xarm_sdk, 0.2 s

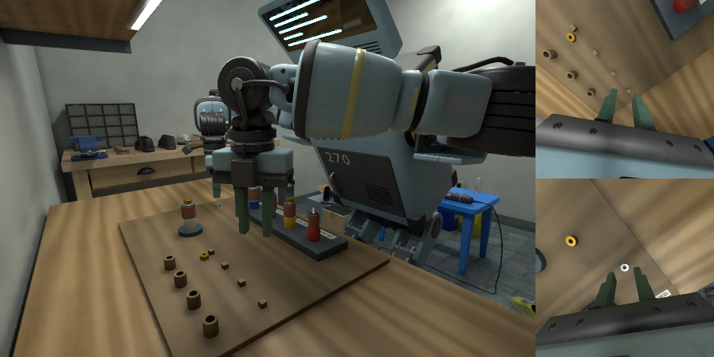R 454 -233 57, 1 -1 -100, -46 -89 1, 32. L 575 189 127, 0 0 -100, -61 79 0, 28. Base. Camera 780 526 308, -55 -80 -25, -82 57 -3
right.set_servo_cartesian([454.2, -232.9, 57.1, 179.5, -0.8, -27.5])
right.set_gripper_position(246)
left.set_servo_cartesian([575.3, 189.3, 127.5, -179.9, -0.1, -142.1])
left.set_gripper_position(213)
base.move(0.0, 0.0, 0.0)

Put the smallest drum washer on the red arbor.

right.set_servo_cartesian([454.2, -232.8, 55.1, 179.5, -0.8, -27.6])
left.set_servo_cartesian([575.2, 189.0, 127.6, -179.9, -0.1, -142.3])
